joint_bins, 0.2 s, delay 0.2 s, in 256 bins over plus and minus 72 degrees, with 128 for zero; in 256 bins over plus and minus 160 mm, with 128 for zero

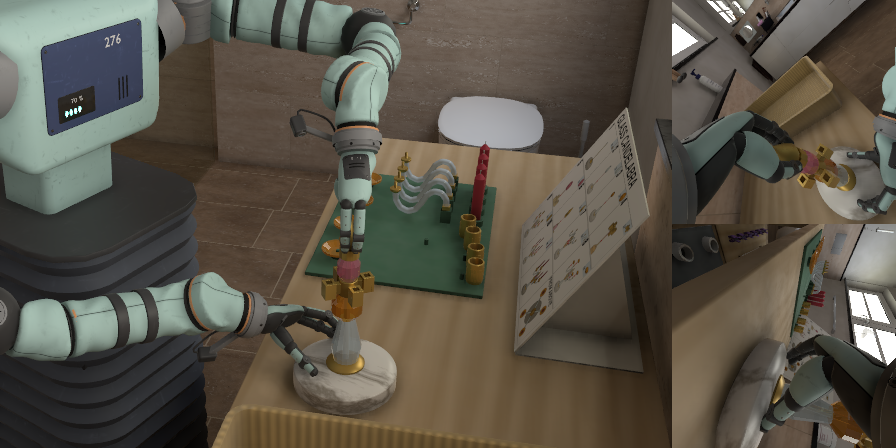R joints 40 29 -68 94 4 -27 -4, 468 35 36, 80 14 -59, -11 99 8, 79, tips 3 -6 103, 13 87 104, 3 85 105. L joints 75 47 -63 102 90 -69 39, 504 38 240, -1 0 -100, -63 77 0, 20, tips 13 -23 104, 20 -55 105, 5 -56 106. Torso joints 290. Base. Camera 1036 -834 818, -47 74 -48, 84 55 2

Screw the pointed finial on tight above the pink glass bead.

128 128 128 128 128 128 128 248 128 128 128 128 128 128 128 128 128 128 122 132 113 154 113 89 16 128 128 128 128 128 128 128 128 128 128 128 128 128
